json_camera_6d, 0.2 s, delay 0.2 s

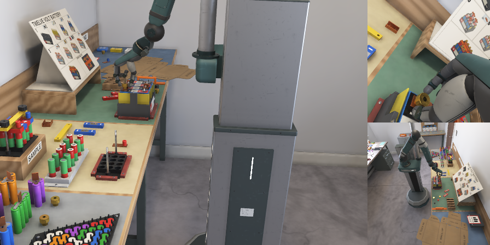R -229 -152 1633, -3 92 38, -97 -12 21, 14, tips 16 26 124, 15 67 125, 6 44 74. Base. Camera 1431, 4 -93 -37
{"arm": {"position": [-0.229, -0.152, 1.633], "rotation": [-0.238, 0.363, -0.901, -0.971, -0.121, 0.207], "gripper": 0.014, "thumb": [0.016, 0.026, 0.124], "index": [0.015, 0.067, 0.125], "middle": [0.006, 0.044, 0.074]}, "base": [0.000, 0.000, 0.000]}

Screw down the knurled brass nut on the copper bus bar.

{"arm": {"position": [-0.229, -0.152, 1.633], "rotation": [-0.240, 0.366, -0.899, -0.970, -0.122, 0.210], "gripper": 0.006, "thumb": [0.015, 0.032, 0.124], "index": [0.016, 0.059, 0.126], "middle": [0.006, 0.044, 0.074]}, "base": [0.000, 0.000, 0.000]}
